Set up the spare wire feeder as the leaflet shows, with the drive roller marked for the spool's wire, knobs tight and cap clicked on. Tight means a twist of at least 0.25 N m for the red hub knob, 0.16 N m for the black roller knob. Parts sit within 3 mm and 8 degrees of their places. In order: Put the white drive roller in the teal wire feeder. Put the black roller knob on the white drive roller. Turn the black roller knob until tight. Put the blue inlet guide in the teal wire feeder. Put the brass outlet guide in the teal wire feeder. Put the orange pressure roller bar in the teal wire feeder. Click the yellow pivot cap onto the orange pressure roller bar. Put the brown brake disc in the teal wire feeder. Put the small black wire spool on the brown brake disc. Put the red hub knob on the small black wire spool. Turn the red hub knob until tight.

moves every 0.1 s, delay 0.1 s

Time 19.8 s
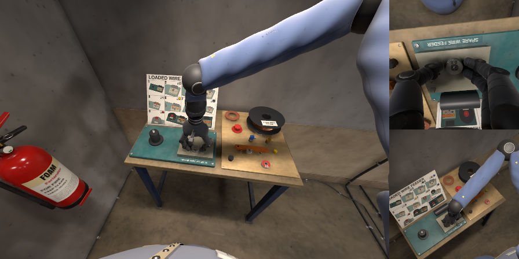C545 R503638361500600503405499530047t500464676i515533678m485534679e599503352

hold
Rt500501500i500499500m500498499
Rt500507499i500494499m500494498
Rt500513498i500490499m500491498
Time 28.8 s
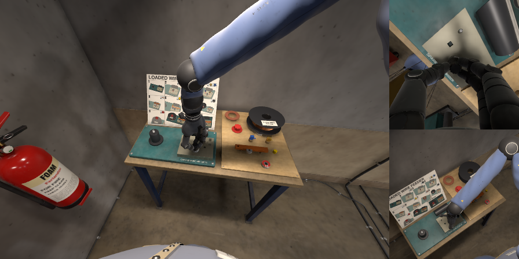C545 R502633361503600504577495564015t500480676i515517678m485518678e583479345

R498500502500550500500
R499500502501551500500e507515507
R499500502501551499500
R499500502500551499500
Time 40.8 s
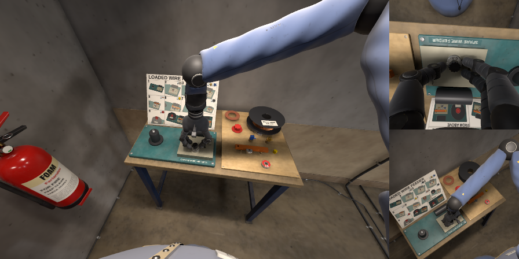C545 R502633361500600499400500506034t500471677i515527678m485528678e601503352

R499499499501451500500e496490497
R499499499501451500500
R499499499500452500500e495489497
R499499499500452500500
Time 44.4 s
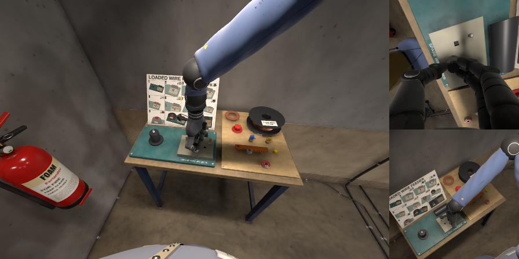C545 R503633362500600500546500589018t500474677i515515679m485515679e581472340

R499499499500549499500
R499498499501549499500m500488495e510512506
R499498499501549500500
R499498500500549500500e510513506
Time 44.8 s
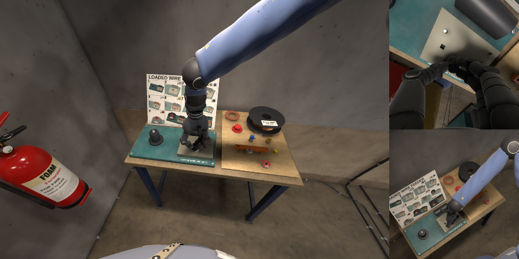C545 R503633361500600500596500526015t500476676i515514678m485514678e585478343

R499498500500549500500
R498498500500549499500
R498498500500548499500e508512505
R498498500500548500500
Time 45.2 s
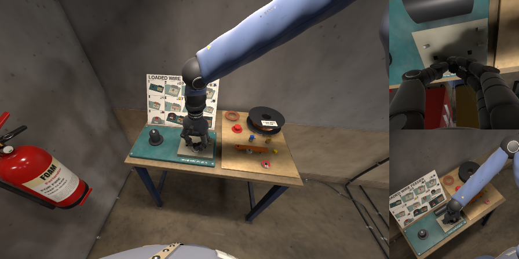C545 R503633361500600500590500456015t500477676i515514678m485515678e590484346

R499498500500549500500e509512504
R499498500500549500500
R499498501500549499500
R499498501500549499500e507513504
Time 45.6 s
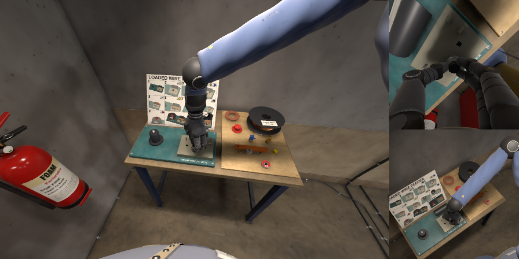C545 R503633361500600499538499407015t500477676i515514678m485515678e593488347

R499498501501549499500m500486494
R499498500501548500500
R499498500500548500500e508511503
R499498501500549500500
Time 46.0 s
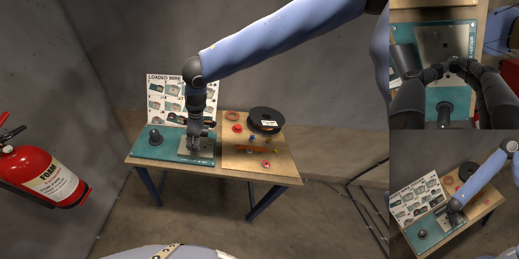C545 R503633361500600500475500403015t500478676i515514678m485516678e597494349

R499498501500549499500
R499498501500549499500e507513504
R499498501501548499500
R499498501501548499500e506511503
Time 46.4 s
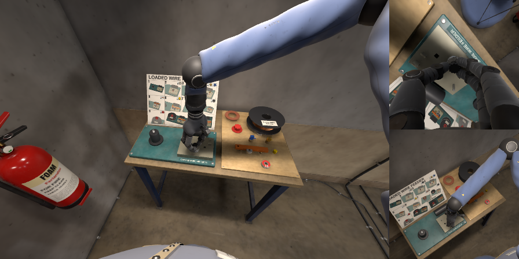C545 R502634361500600499412499452015t500478676i515515678m485516678e599499351

R499498501500549500500
R499498501500549500500e507511502
R500498501501549499500
R500498501501549499500
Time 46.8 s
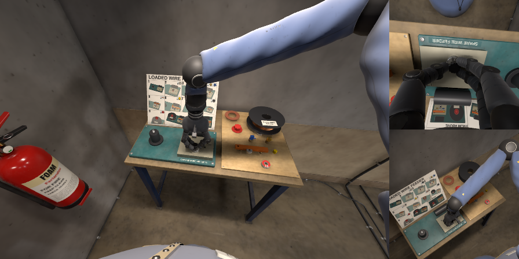C545 R502633361499600499401499513015t500478676i515514678m485515678e601504352

R500498501500548500500e506510501
R500498501500548500500
R500498501500542499500t500508497i500493497m500492497
R500498501500527499500t500502500i500499500m500499500
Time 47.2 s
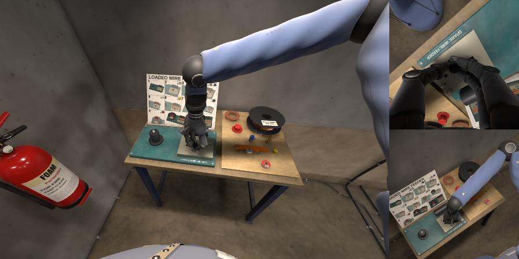C545 R502633361499600500440500580015t500477676i515514678m485515678e603508353

R500498501501512500500t500499500i500502500m500501500
Rt500498500i500503500m500503500
Rt500498499i500504500m500504500
Rt500495499i500509500m500509500
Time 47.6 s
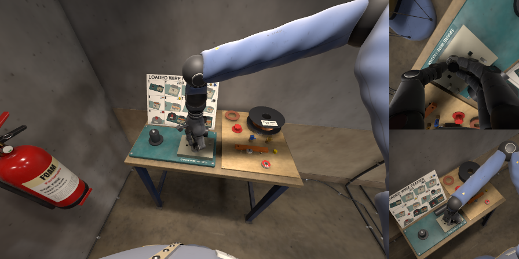C545 R502633361499600500456499590020t500474677i515516678m485516678e604510353

Rt500493500i500513500m500510500
R499499498500500499500t500495500i500509500
R499499498500492499500t500500501i500504500
R498499499500474500500t500503500e498495499
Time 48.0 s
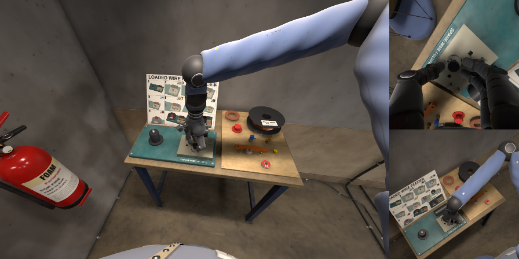C545 R502633361500600500455500589037t500468676i515527678m485526678e603510353

R499499499500458500500
R499499499500452500500t500502500e498489497
R499499499500452500500
R499499499500452500500e497490497
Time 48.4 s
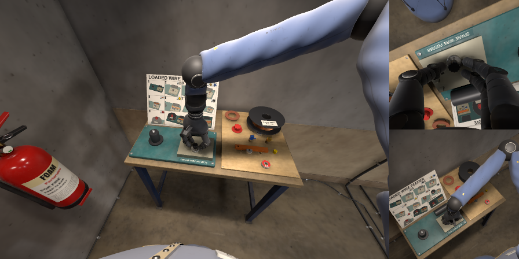C545 R502633361500600500416500555035t500470676i515528678m485527678e602507353

R499498499500451500500
R499498499500451500500e497490497
R499499499500452500500
R499499500500452500500e496490497
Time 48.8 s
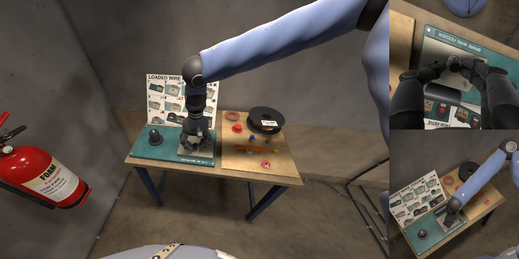C545 R503633361500600500403500477034t500471677i515528678m485527678e600502351

R499499500500451500500
R499499499500451500500e495489497
R499499499500452500500
R499499499500452500500e495489497
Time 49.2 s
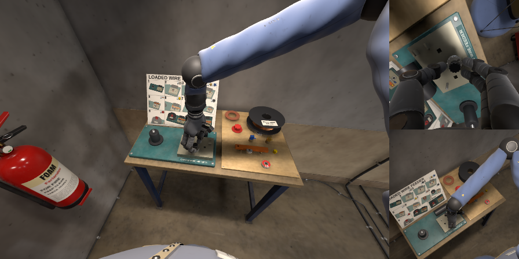C545 R502633361500600500443500418034t500471677i515528678m485527678e598497350

R499499499500452500500
R499498499500451500500e494489496
R499499499500451500500
R499499499500452500500e494489496
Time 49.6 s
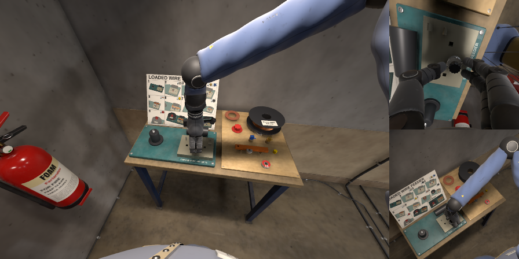C545 R503633361500600499503499400034t500471677i515528678m485527678e594491348

R499499499500452501500
R499499499500452501500e494489496
R499499499500452500500
R499498500500452500500
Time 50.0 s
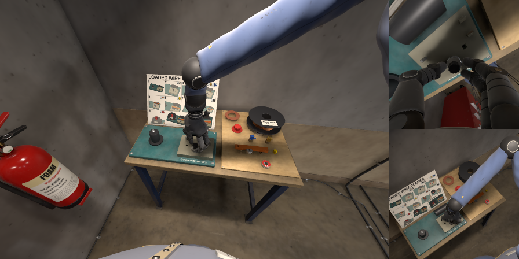C545 R502633361500600500568500427034t500471677i515528678m485527678e591486347

R498499499500452500500e493490496
R500499499500451500500
R499499499500451501500e493487494
R499499499500451501500
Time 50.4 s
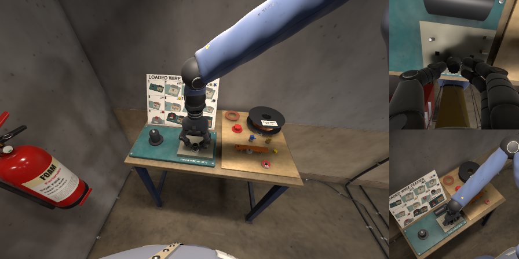C545 R503633361501600500600499499034t500471677i515528678m485527678e587481345

R499499499500452500500
R499499500500452500500
R499499500500452500500e491490495
R499498499500451501500
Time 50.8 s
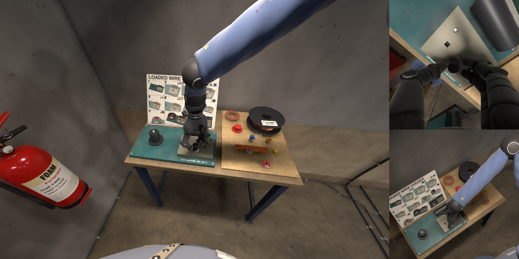C545 R503633361500600500576500566034t500471677i515528678m485527678e584476342

R499498499500451500500e490489494
R499499499500455500500t500505500i500495500m500495500
R499499499500471500500
R499499499500487500500t500505500i500495500m500495500
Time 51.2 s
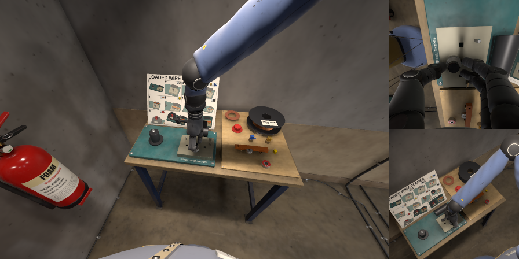C545 R503633362500600500518500598030t500474677i515526678m485525678e579471340

R499499499500496500500t500502500i500495500m500495500
R499499500500499500500t500499500i500495500m500495500
Rt500499500i500495500m500495500
Ri500494500m500495500
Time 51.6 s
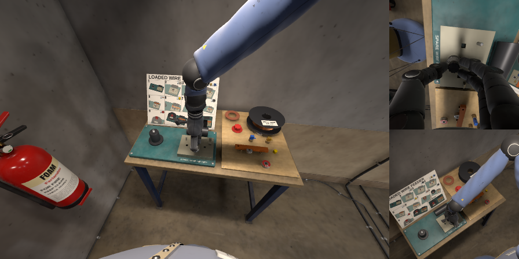C545 R503633362500600500511500599023t500474677i515520678m485519678e578470339

Rt500501500i500494500m500495500
R499499499500505500500i500494500m500495500e500501501
R499499499500522500500i500499499m500499499e505505503
R499499498500539500500t500508498i500495498m500495498
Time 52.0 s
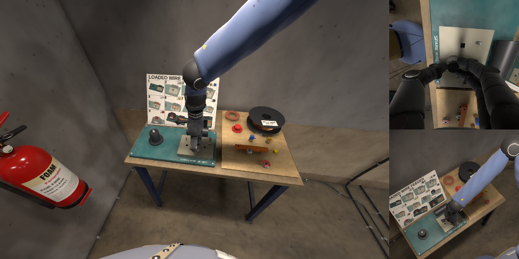C545 R503633362500600500514500599019t500474677i515515679m485515679e578470339

R499500498500547500500t500514495i500492496m500490496
R500499499500549500500t500516493i500488495m500486494e510513507
R499499499500549499500t500515494
R499499500500549499500t500515494i500488495m500487495
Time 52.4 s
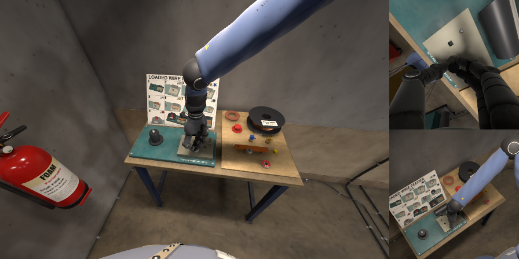C545 R502634361500600500577500564016t500476676i515514678m485515678e583475342

R499498500500549500500e511513505
R499498500501548500500
R498498500501548499500
R498498500500549499500
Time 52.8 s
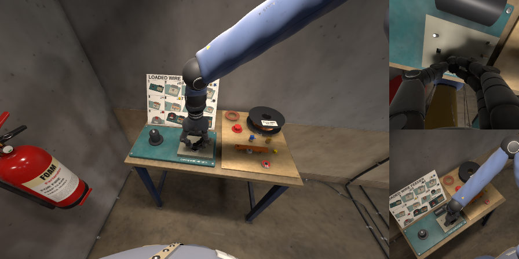C545 R503633361500600500600500497016t500476676i515514678m485515678e587480344

R499498500500549500500e510514505
R499498500500548500500
R499498501500549500500e509513505
R499498501500549500500
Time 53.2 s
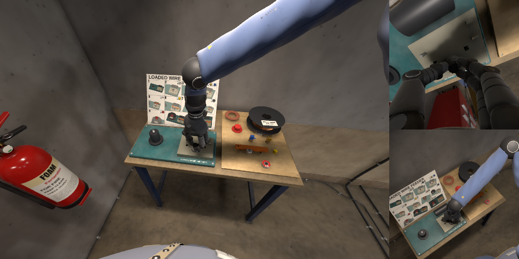C545 R503633361500600500579500438015t500477676i515514678m485515678e591486346

R499498501501548499500
R499498501501548499500e507512504
R499498501500549500500
R499498501500549500500e508512503
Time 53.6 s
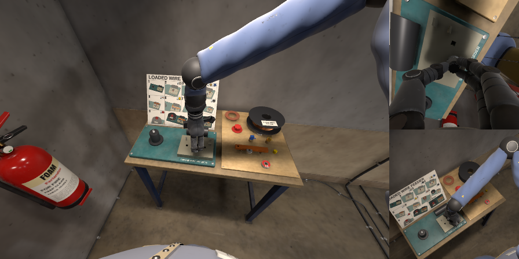C545 R503634361500600500509500400015t500477676i515515678m485515678e594491349

R499498501500549499500
R499498501501548499500
R499498501501548499500e507513504
R499498501500549500500e506510502
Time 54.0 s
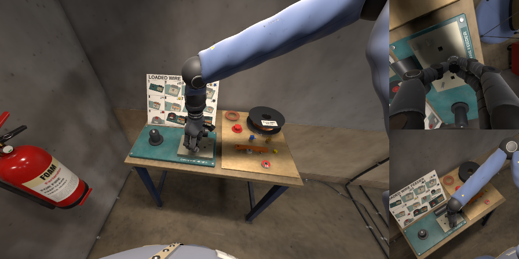C545 R502634361500600499448499414015t500477676i515515678m485515678e597497350

R500498501500549500500
R500498501501548499500t500514495m500486494
R499498501500549499500e505511503
R499498501500549499500
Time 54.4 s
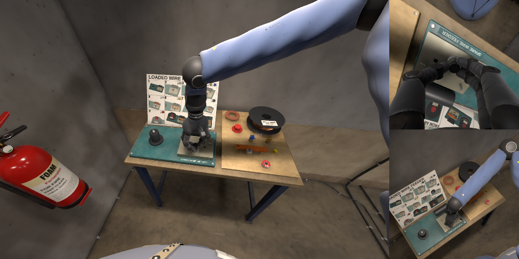C545 R502634361500600500402500478015t500478676i515515678m485515678e600501351

R500498501501549499500
R500498501501548500500e506511502
R500498501500548500500
R500498501500549499500e505509502
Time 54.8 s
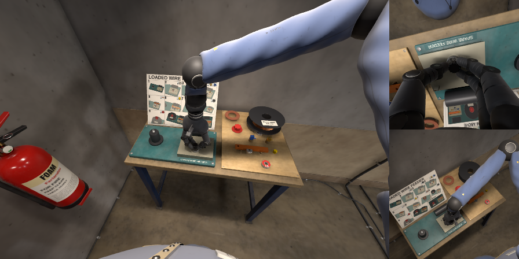C545 R502634361499600500409499541015t500477676i515515678m485515678e602506353

R500498501500547499500t500511496i500490496m500489496
R500498500500533500500t500504499i500496499m500496499
R500498500501517500500t500499500i500501500m500501500
Rt500499500i500502500m500502500
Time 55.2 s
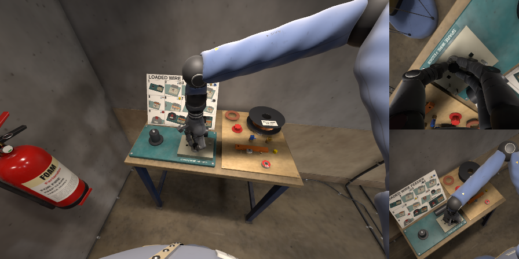C545 R502634361499600500453500588017t500476677i515515678m485515678e604510353

R499499500500501499500t500498500i500503500m500503500
Rt500497500i500504500m500504500
Rt500493500i500512500m500511500
Ri500510500
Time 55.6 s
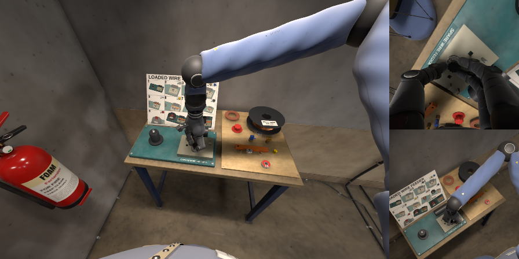C545 R502634361500600500455500590024t500472677i515519678m485519678e603510354

R499498499500497500500t500498500
R499498499500482500500t500502500i500502500e501494498
R499499499500463500500t500503500
R499499499500453500500
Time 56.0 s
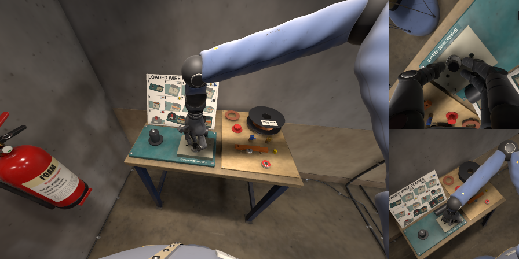C545 R502633361500600500440500580036t500470677i515528678m485527678e603509353

R499499499500451500500e499491498
R499499499500452500500
R499499499500452500500e497489497
R499499499500451500500
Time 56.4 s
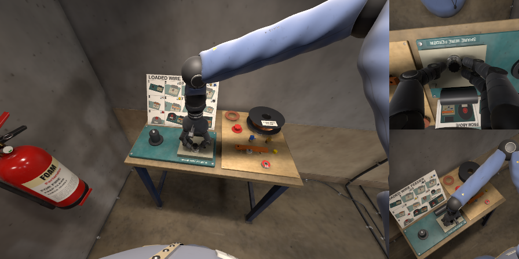C545 R502634361500600500402500520034t500471677i515528678m485527678e601505352

R499499499500452500500e497490497
R499499499500452500500
R498498499500451500500e497489497
R499499499500451500500
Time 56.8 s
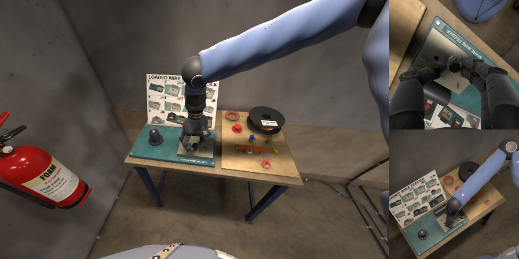C545 R503633361500600500409500458034t500471677i515528678m485527678e599500351

R499499499500452500500e496489497
R499499499500452501500
R499499499500452500500e496490497
R499499499500451500500e494488496
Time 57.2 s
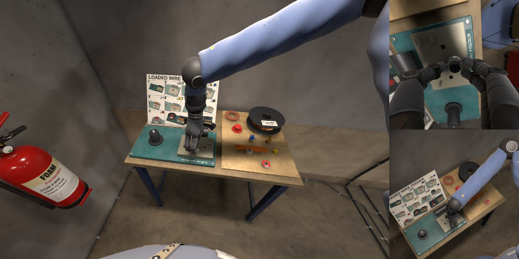C545 R503634361500600500468500405034t500471677i515528678m485527678e597495350

R499498500500451500500
R499498499500452500500e494489496
R499499499500452500500
R499499499500451500500e494489496
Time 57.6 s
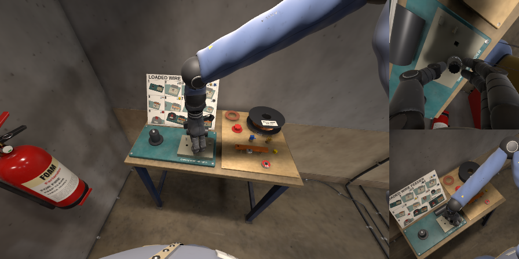C545 R503633361501600500539499408034t500471677i515528678m485527678e593490348

R499499499500452501500
R499499499500452501500e494489496
R499499500500451500500
R498499499500451500500
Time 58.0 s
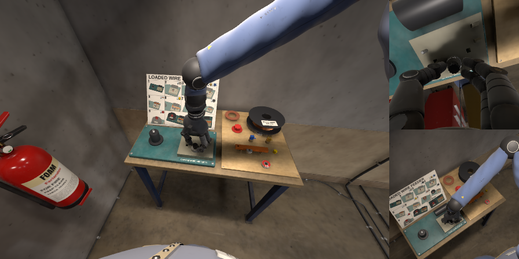C545 R503634361500600500586500449034t500471677i515528678m485527678e590485346

R499499499500452500500e493490495
R500498499500452501500
R499499499500451500500e492488495
R499499500500452500500
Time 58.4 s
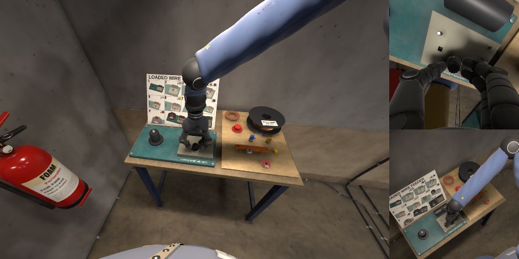C545 R503633361500600500596500528034t500471677i515528678m485527678e587479344

R498499500500452500500e490489495
R499499499500452501500
R499499499500451501500e491489494
R500499499500452500500t500502500i500498500m500498500
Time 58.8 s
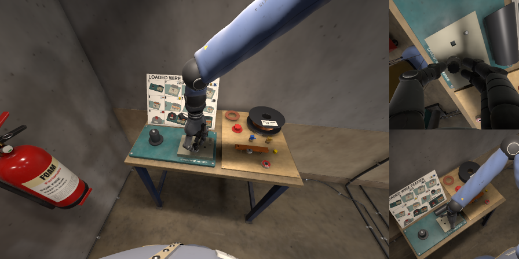C545 R503633361500600500554500584034t500471677i515528678m485527678e582474341

R499499499500464500500t500505500i500495500m500495500
R499498499500481500500t500505500i500495500
R499499499500493500500t500505500i500495500m500495500
Rt500501500i500495500m500495500
